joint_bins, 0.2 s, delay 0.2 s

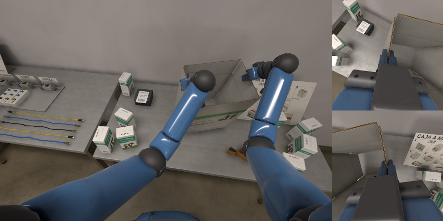R joints 22 41 88 20 -95 -25, 713 -396 413, 62 11 -78, 18 -98 0, 7. L joints -39 41 86 -32 -93 38, 658 -98 414, 70 12 -71, 18 -98 1, 7. Torso joints 776. Base. Head 0 52. Camera 107 -1 916, 62 0 -78, 0 -100 0

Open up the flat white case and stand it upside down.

128 142 97 128 135 110 0 124 135 110 127 123 148 0 128 128 128 128 128 128
